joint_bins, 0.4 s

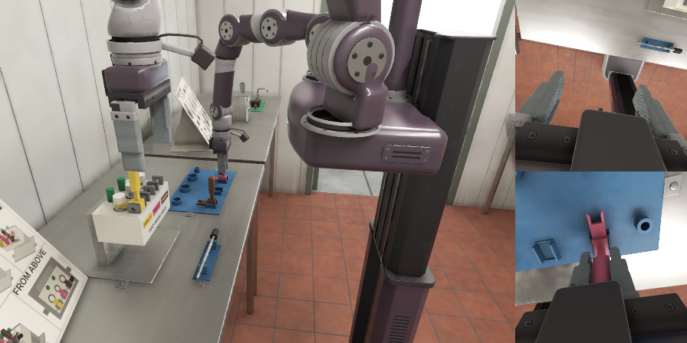R joints 32 86 -3 88 1 9 -33, 396 -402 65, -1 0 -100, 0 -100 0, 25. L joints 21 9 14 120 1 38 -22, 349 298 427, 0 -1 -100, 0 -100 1, 94. Torso joints 971. Base. Camera 135 756 624, 10 -89 -44, -99 -12 2

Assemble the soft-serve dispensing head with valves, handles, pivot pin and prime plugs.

128 124 128 131 128 129 129 41 128 128 128 128 128 128 128 255 128 128 128 128
